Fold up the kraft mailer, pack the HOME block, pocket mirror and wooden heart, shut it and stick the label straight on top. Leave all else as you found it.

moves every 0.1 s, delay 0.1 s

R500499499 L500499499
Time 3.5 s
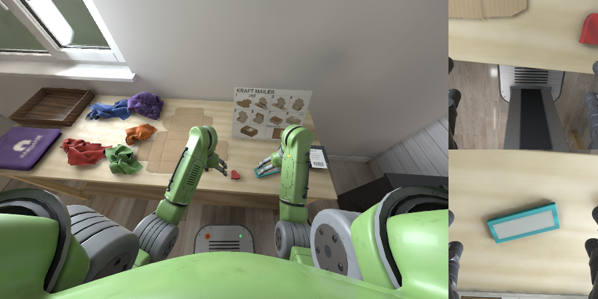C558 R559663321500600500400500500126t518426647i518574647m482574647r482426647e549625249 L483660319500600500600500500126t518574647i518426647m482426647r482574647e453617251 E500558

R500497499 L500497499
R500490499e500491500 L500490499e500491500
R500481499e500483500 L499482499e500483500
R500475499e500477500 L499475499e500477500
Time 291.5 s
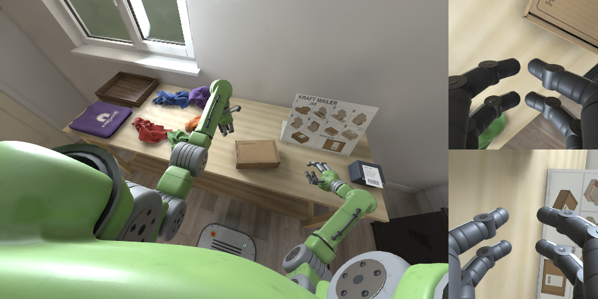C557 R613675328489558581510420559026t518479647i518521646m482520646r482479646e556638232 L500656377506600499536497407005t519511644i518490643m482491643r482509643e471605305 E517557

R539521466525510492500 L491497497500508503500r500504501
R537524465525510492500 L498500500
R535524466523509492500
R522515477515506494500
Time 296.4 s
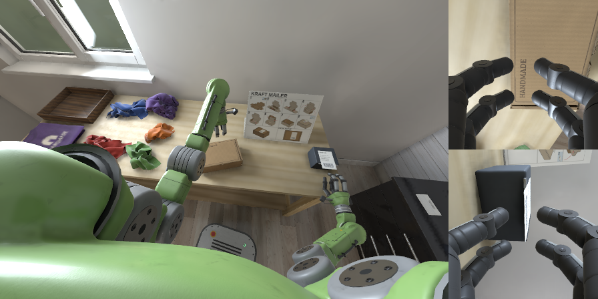C557 R638684322512511599501401511026t518479647i518521646m482520646r482479646e567643234 L493654375500600500520500402019t519517647i518483646m482483646r482517647e470606303 E517557

R502499507t500502499i500497499m500498499r500502499
R505500515t500506498i500492498m500493498r500507498
R507500520501500500500t500502500i500498500m500499500r500501500
R507501519t500504499i500494499m500494499r500506499
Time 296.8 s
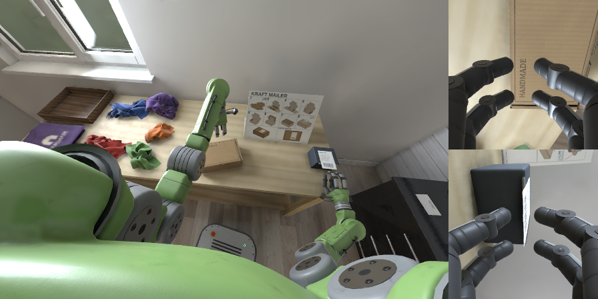C557 R640685326512510599501401510018t518483645i518517645m482517645r482483645e569642236 L494654375500600500520500402019t519517647i518483646m482483646r482517647e470606303 E517557

R505500516t500498501i500501501m500502501r500498501
R502500513t500505499i500492498m500493498r500507498
R500499512t500498501i500503501m500503501r500498501
R500499510
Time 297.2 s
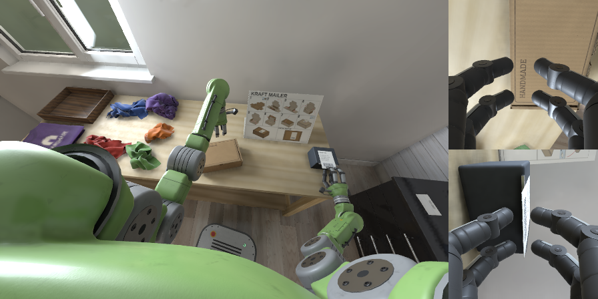C557 R642685333512510599501400510013t518485646i518513645m482514645r482486645e574641240 L493654375500600500520500402019t519517647i518483646m482483646r482517647e470606303 E517557

R499498506t500497501m500504502r500496502
hold
hold
R500499499t500502500i500498500m500498500r500502500
Rt500505500i500496500m500495500r500505500
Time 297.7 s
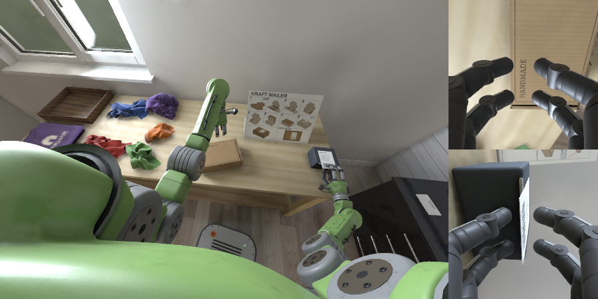C557 R642685335512510599501400510020t518482646i518518646m482518647r482482647e575640241 L493654375500600500520500402019t519517647i518483646m482483646r482517647e470606303 E517557

Ri500496500m500495500
Rt500505500i500496500m500495500r500505500
Rt500505500i500496500m500495500r500505500
Rt500505500i500496500m500495500r500505500
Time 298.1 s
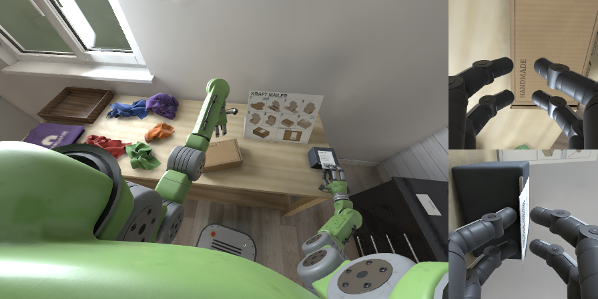C557 R642685336512510599501400510011t518487646i518514646m482513647r482487647e576640242 L493654375500600500520500402019t519517647i518483646m482483646r482517647e470606303 E517557

Rt500505500i500496500m500495500r500505500
Rt500505500i500495500m500495500r500505500
Rt500504500i500495500m500495500r500505500
Ri500495500m500499500
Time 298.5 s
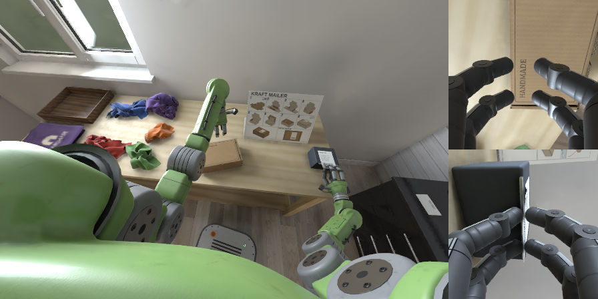C557 R642685335512510599501400510000t518493647i518509646m482508647r482492647e576640242 L493654375500600500520500402019t519517647i518483646m482483646r482517647e470606303 E517557

R499499500t500506497i500491496m500489495r500510495
Rt500519489i500474484m500472483r500527483
Rt500529480i500461470m500459468r500540469
R499499499t500531477i500459466m500457464r500541465
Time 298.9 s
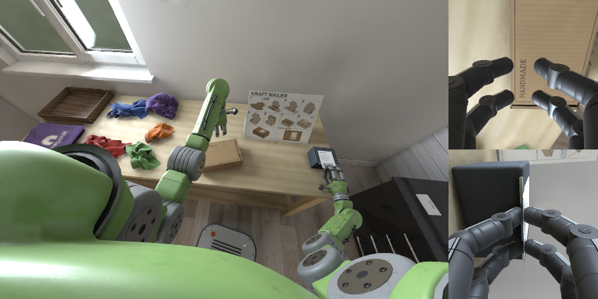C557 R642685336512510599501400510000t518495646i518506646m482506647r482495646e576640242 L493654375500600500520500402019t519517647i518483646m482483646r482517647e470606303 E517557

R499496497t500530478i500460467r500541466
R498493495i500460468r500540467
R498491494t500529479m500458466
R499489494 L499499498
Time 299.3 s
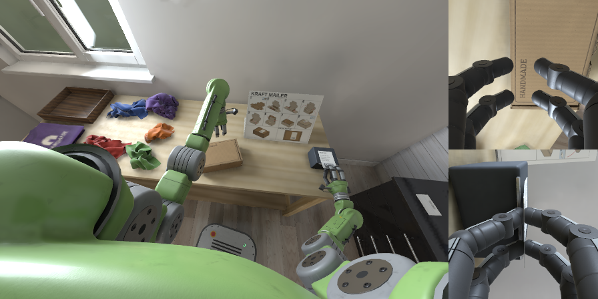C557 R642684335512510599502401510000t518497645i518506645m482505646r482496646e574640241 L493654375500600500520500402019t519517647i518483646m482483646r482517647e470606302 E517557

R499485491
R498482487
R497480485
R497480483
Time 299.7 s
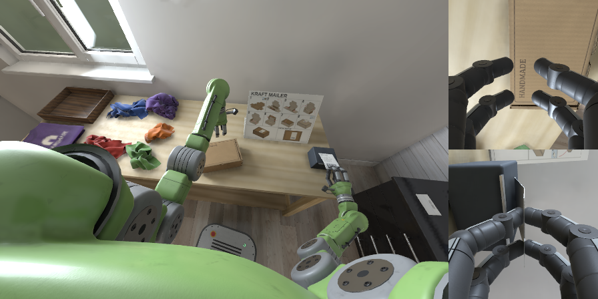C557 R642678331513510599502401510000t518497645i518506645m482505646r482496646e570641238 L494654375500600500520500402019t519517647i518483646m482483646r482517647e470606303 E517557

R497480482
R497482481
R497483481
R495483484500499500500
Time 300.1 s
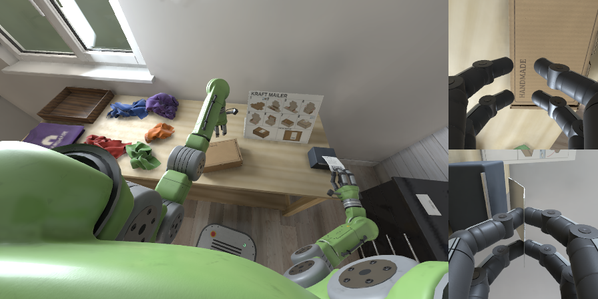C557 R641670324513510599501401510000t518497645i518506645m482505646r482496646e565642234 L494654375500600500520500402019t519517647i518483646m482483646r482517647e470606303 E517557

R484483505499497500500
R472484528498495500500
R465484539498493500500
R463485538498493500500
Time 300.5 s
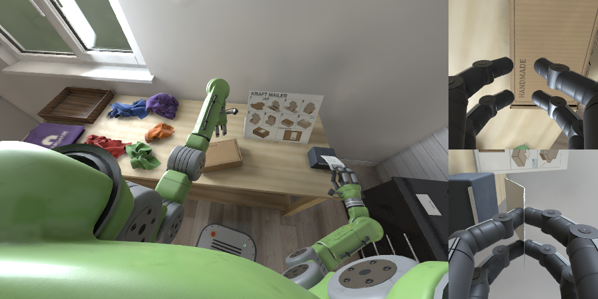C557 R634664326509512599501401512000t518497645i518506645m482505646r482496646e560641233 L494654375500600500520500402019t519517647i518483646m482483646r482517647e470606303 E517557

R460487536497494500500
R458488534497494500500
R456490531498494500500
R454492529498494500500
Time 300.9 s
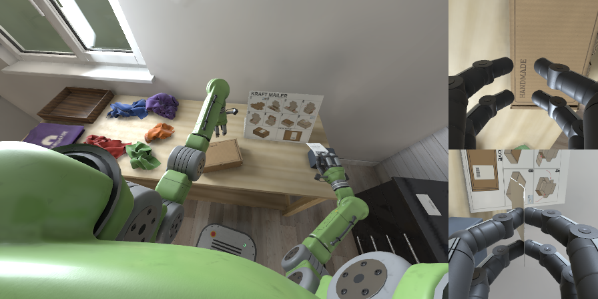C557 R618659342500517599500401517000t518497645i518506645m482505646r482496646e557641233 L494654375500600500520500402019t519517647i518483646m482483646r482517647e470606303 E517557

R451494526498495500500
R450496522498495500500
R449498518498495500500
R448499515498496500500
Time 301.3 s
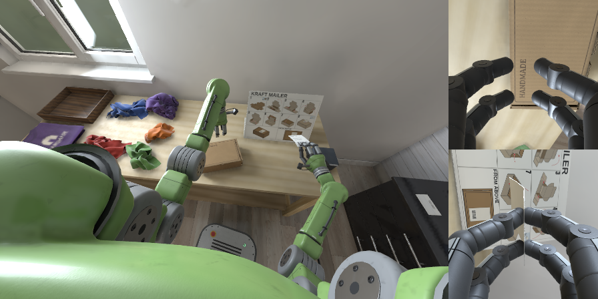C557 R598656354493520598499402520000t518497645i518506645m482505646r482496646e554640232 L494654375500600500520500402019t519517647i518483646m482483646r482517647e470606303 E517557

R446501511499496500500
R446501508499497499500
R446502505499497499500
R445503503499497500500
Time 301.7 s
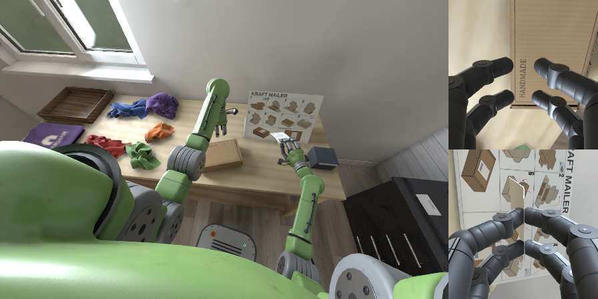C557 R575657360488523597497403522000t518497645i518506645m482505646r482496646e550640229 L494654375500600500520500402019t519517647i518483646m482483646r482517647e470606303 E517557

R445505500499497500500
R445505498
R445506496500498500500
R446506495499498500500
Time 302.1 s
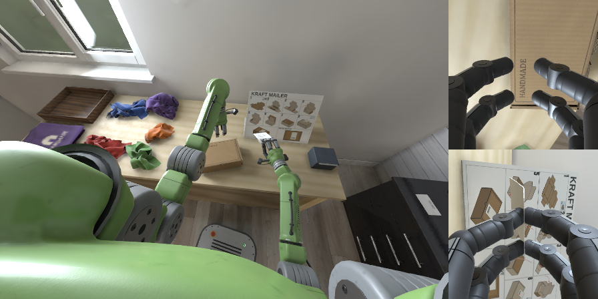C557 R552659361485524596496403524000t518497645i518506645m482505646r482496646e549638224 L494654375500600500520500402019t519517647i518483646m482483646r482517647e470606303 E517557

R455505494499498500500
R464504494
R470504495
R471503495500498500500
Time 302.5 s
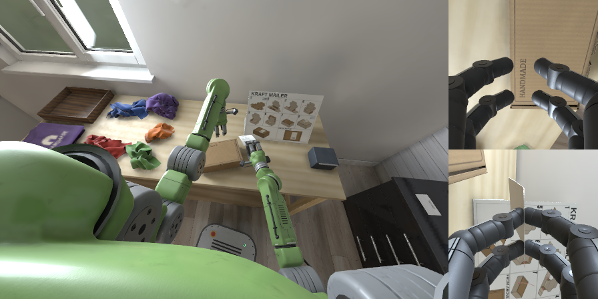C557 R533661359484525595496403525000t518497645i518506645m482505646r482496646e550634223 L494654375500600500520500402019t519517647i518483646m482483646r482517647e470606303 E517557

R470503494
R468504493e501501503
R467504492
R465504492500499500500
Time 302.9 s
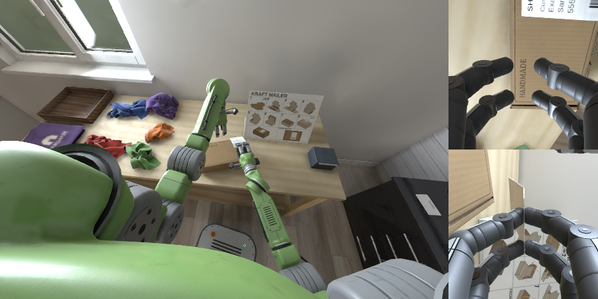C557 R520663357482525595495403525000t518497645i518506645m482505646r482496646e551633224 L494654375500600500520500402019t519517647i518483646m482483646r482517647e470606303 E517557

R459505490
R453507488
R465504491
R485501496
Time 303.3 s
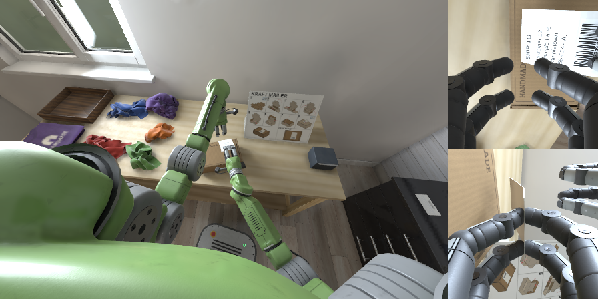C557 R502666353482525595495403524000t518497645i518506645m482505646r482496646e550639226 L494655375500600500520500402019t519517647i518483646m482483646r482517647e470606303 E517557

hold
hold
hold
hold
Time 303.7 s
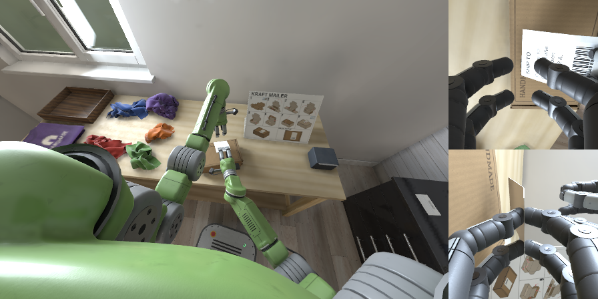C557 R499666352482525595495403525000t518497645i518506645m482505646r482496646e550640227 L494655375500600500520500402019t519517647i518483646m482483646r482517647e470606303 E517557

hold
R501500499
Ri500459467
hold
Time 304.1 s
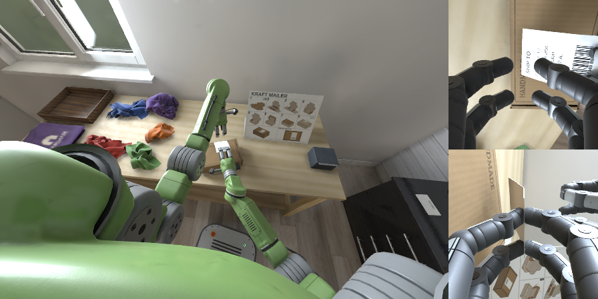C557 R499666352481525595495403525000t518497645i518506645m482505646r482496646e550640227 L494655375500600500520500402019t519517647i518483646m482483646r482517647e470606303 E517557

hold
R500506499 L500511496
R500512499 L500524493
R500515499 L499530492
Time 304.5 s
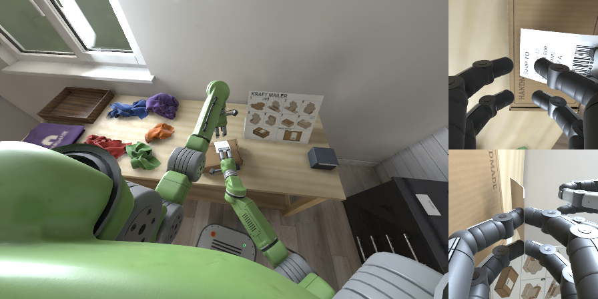C557 R499668352481525595495403525000t518497645i518506645m482505646r482496646e550640227 L494658375500600500520500402019t519517647i518483646m482483646r482517647e470607303 E517557

R500514499499500500500 L500529493
R500512498496500500500 L500529492
R501509497493500499500 L500527492
R501507496492500498500 L500516495
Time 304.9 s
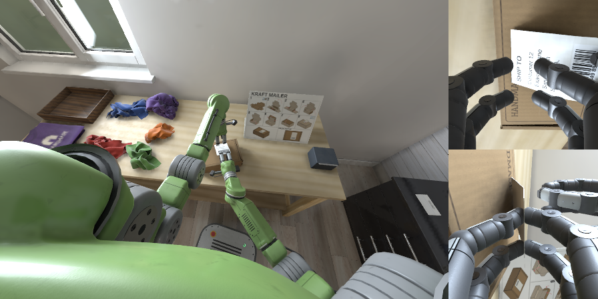C557 R499674352481529594495404528000t518497645i518506645m482505646r482496646e550641228 L494671372500600500520500402019t519517647i518483646m482483646r482517647e470614299 E517557

R500507495492500498500
R500508496491500498500
R500507497492500498500 L500500499
R500505498495499499500 L500506498
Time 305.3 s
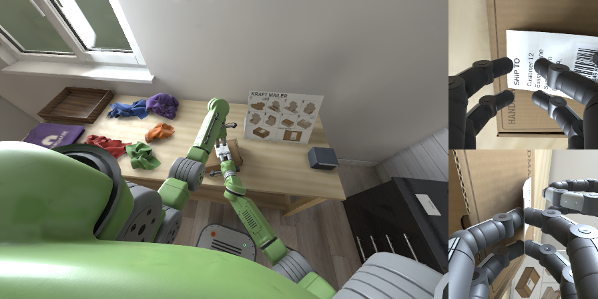C557 R499678351483541590492409540000t518497645i518506645m482505646r482496646e549639229 L494674371500600500520500402019t519517647i518483646m482483646r482517647e469616298 E517557

R500501498 L500512497
L501515496
L501515496
L500514497
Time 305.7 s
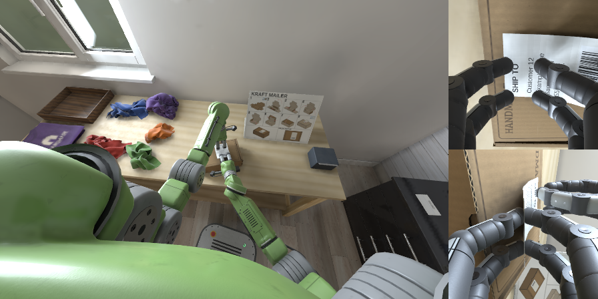C557 R499679350482543588491410542000t518497645i518506645m482505646r482496646e549638229 L494679370500600500520500402019t519517647i518483646m482483646r482517647e469617297 E517557

L500512498
L500508499
Rt500522486i500467477m500466476r500532478 Lm500498501
R500499499t500508496i500487494m500487494r500512494
